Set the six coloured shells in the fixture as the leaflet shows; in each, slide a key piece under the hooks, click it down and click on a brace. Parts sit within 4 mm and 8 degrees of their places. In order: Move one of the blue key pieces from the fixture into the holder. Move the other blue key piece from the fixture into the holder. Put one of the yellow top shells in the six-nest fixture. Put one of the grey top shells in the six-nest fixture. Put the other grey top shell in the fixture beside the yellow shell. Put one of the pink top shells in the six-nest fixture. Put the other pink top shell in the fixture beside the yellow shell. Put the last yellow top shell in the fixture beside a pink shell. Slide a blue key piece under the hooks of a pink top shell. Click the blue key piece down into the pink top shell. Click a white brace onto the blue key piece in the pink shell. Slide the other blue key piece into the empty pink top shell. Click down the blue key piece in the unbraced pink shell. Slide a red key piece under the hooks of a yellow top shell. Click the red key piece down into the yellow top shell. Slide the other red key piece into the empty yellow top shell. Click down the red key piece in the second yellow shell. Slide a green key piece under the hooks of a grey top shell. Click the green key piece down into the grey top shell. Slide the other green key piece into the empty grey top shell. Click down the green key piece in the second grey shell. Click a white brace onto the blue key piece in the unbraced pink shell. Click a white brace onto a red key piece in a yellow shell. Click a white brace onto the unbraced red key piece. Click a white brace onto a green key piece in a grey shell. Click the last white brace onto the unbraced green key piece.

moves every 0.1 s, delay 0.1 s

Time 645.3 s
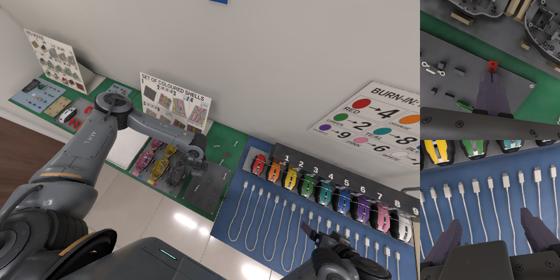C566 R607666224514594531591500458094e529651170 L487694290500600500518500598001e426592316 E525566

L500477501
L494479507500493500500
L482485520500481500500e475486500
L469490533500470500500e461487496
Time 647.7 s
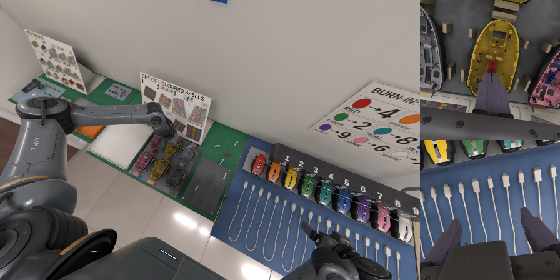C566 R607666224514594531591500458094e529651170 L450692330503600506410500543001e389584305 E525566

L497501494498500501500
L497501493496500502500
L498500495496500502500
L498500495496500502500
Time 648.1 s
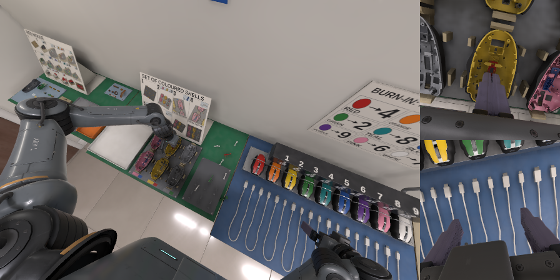C566 R607666224514594531591500458094e529651170 L448693327501600502410500543001e388585305 E525566

L499502497
L499503499
hold
hold
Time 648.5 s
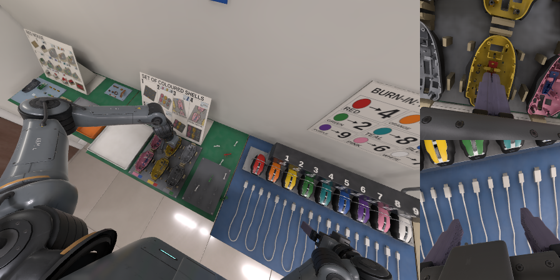C566 R607666224514594531591500458094e529651170 L448693326500600500410500543001e389585305 E525566

hold
L500500500500500500510
L500500500500500500506
hold
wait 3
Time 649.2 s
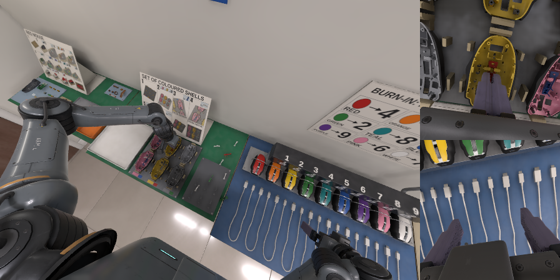C566 R607666224514594531591500458094e529651170 L448693326500600500410500543004e389585305 E525566

hold
L500496500
L500493499
L500494497
L500498494e499497500
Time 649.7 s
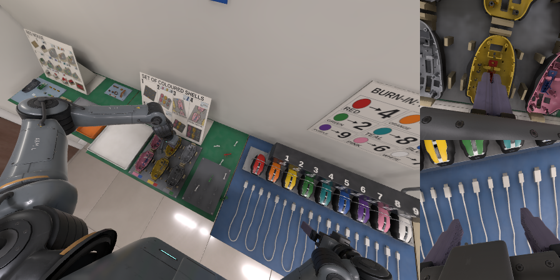C566 R607666224514594531591500458094e529651170 L448692326500600500410500543004e388584305 E525566

L500500493e499497500
L500502494
L500504496
L500506498
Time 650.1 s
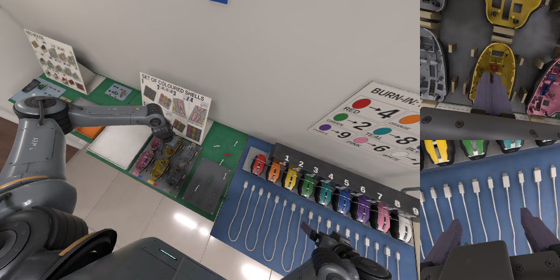C566 R607666224514594531591500458094e529651170 L448692323500600500410500543004e388584305 E525566

L500509500
L499512499
L500512499
L500511499
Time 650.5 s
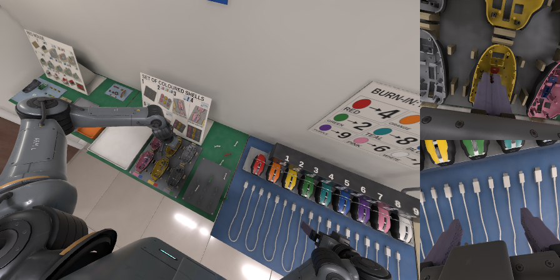C566 R607666224514594531591500458094e529651170 L448693323500600500410500543004e388585305 E525566

L500504499
L500496499
L500490499
L499487500
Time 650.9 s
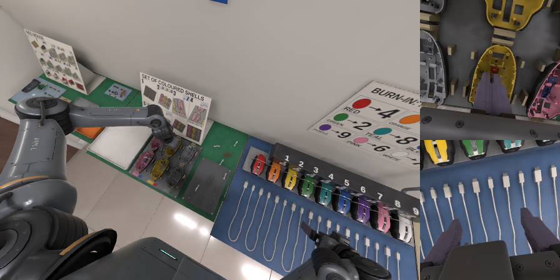C566 R607666224514594531591500458094e529651170 L448692323500600500410500543004e388584305 E525566

L500492501
L500497500
hold
L500500500
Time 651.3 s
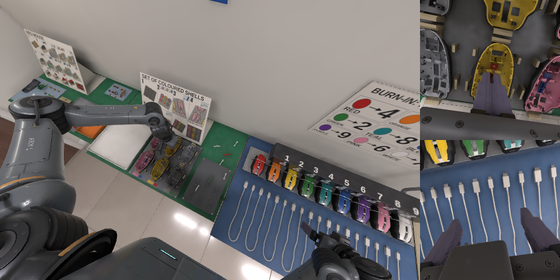C566 R607666224514594531591500458094e529651170 L448688323500600500410500543004e387583305 E525566

L503500500500501500520
L518498498500506500500
L536495496500512500500
L553493495500517500500e541503521
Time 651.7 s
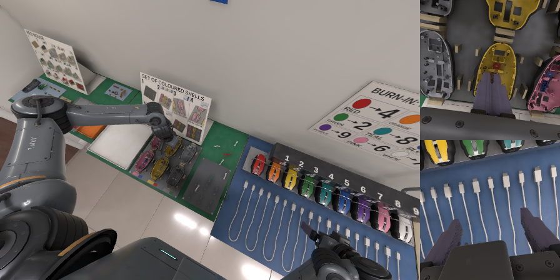C566 R607666224514594531591500458094e529651170 L451688323500600500412500547004e389583306 E525566

L562494495500520500500e553502523
L564495494500521500500e558502520
L564497493500521500500e560503515
L564499493500521500500e562503510
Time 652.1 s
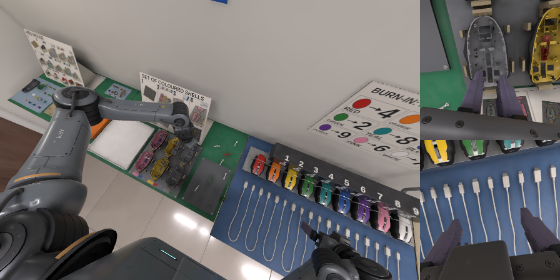C566 R607666224514594531591500458094e529651170 L477685320500600500429500570024e411584315 E525566

L565500493500521500500e563503505
L565502494500521500500e564504499
L564504494500520500500e563502494
L559506494500519499500
